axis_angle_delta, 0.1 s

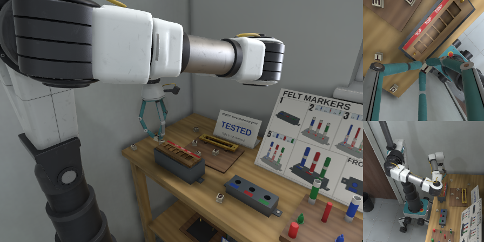R 353 44 128, -5 -7 -100, -97 -22 6, 14, tips 0 -10 197, 14 4 198, -15 6 199. Camera -90 -539 568, 62 63 -47, 70 -72 -5

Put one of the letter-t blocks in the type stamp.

position: 0.6 -1.8 0.1; rotation: -0.13 -0.04 -0.99 24.7; gripper: 0.0; thumb: 0.0 0.2 0.0; index: -1.2 -0.3 -0.4; middle: 1.2 -0.4 -0.4
